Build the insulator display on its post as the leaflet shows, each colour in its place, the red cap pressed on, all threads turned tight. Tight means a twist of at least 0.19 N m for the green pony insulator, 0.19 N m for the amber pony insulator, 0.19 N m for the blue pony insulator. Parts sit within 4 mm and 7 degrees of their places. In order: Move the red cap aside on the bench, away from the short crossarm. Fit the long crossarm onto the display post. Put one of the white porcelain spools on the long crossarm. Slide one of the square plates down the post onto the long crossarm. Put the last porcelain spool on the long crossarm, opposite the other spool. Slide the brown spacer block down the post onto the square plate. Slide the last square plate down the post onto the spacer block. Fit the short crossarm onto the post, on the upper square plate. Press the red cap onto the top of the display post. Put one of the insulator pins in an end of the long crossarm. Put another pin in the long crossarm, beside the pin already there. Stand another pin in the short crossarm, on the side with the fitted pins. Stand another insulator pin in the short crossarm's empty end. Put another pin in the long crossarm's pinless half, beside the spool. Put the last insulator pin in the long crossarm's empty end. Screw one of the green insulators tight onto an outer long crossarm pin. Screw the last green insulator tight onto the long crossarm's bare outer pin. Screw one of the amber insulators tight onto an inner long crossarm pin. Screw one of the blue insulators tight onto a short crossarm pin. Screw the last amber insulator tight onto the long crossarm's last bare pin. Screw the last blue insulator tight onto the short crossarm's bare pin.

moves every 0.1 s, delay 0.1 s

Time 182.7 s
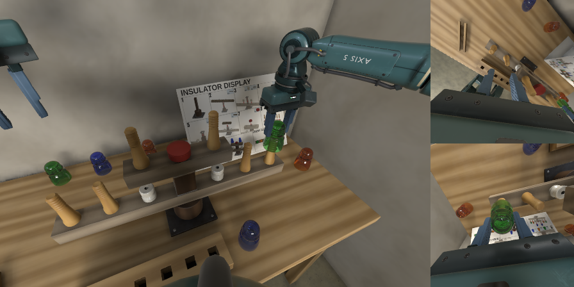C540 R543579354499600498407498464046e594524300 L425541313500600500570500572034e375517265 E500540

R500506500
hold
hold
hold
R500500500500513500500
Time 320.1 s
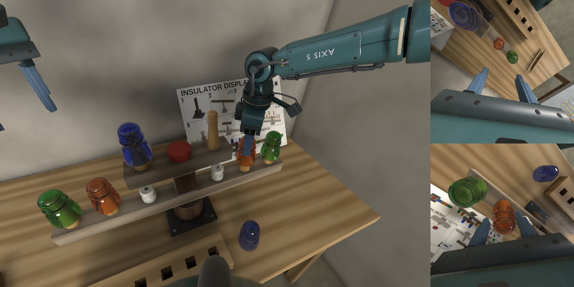C540 R523585348497600499474498403056e577505300 L425541314500600500440500420059e376516266 E500540

R499500500502450500500
R500500500502448500500
R501500500502448500500
R500500500501448499500e504507502
R499500500501448500500
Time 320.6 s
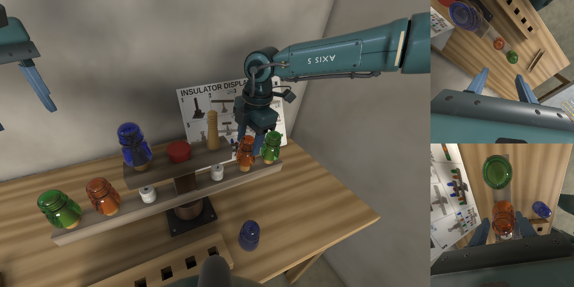C540 R523585348497600499555501417056e580510302 L425541314500600500440500420059e376516266 E500540

R499500500502448500500
R501501500502448500500
R500500499502448500500
R499500500501448500500
R500500500501448500500e502506501
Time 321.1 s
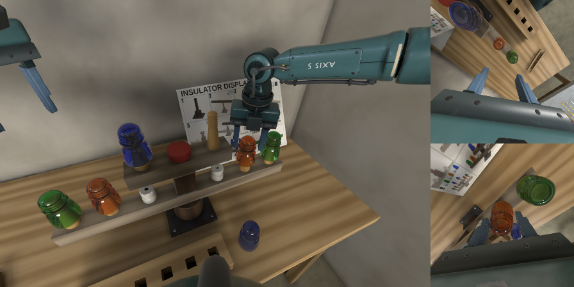C540 R523585348497600500600503495056e582515303 L425541314500600500440500420059e376516266 E500540

R500500500501448500500
R500500500502448500500
R500501500502448500500
R500500500502448500500
R500500500501448500500
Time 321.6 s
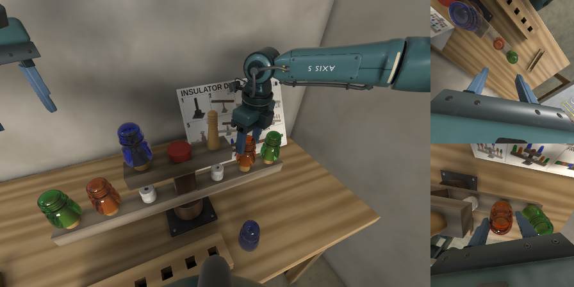C540 R523585348498600500564502577056e583518304 L425541314500600500440500420059e376516266 E500540

R500500500501452500500e501504501
R500500500501469500500
R500500500
R500500500500498500500
hold
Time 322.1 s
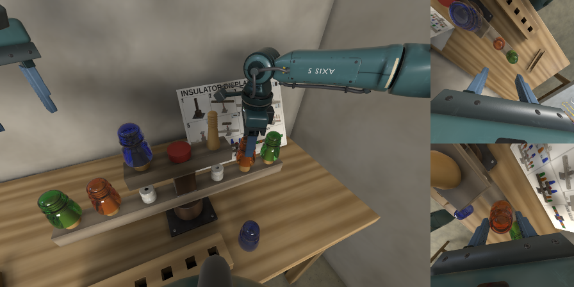C540 R523585348498600500505501600056e584521304 L425541314500600500440500420059e376516266 E500540

R500500500500501500484
R500500500500504500500
R500500500500511500500
R500501500499527500500
R500501500498543500500
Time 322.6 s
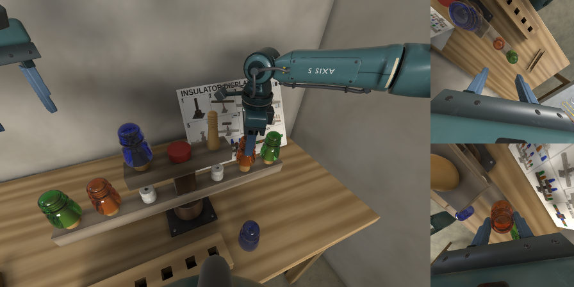C540 R523585348498600500511501599048e584521304 L425541314500600500440500420059e376516266 E500540

R500501500498551500500
R499501500498552500490e497492498
R499501500498552501500
R499501500498553501500
R499501500498553501500 L500500500
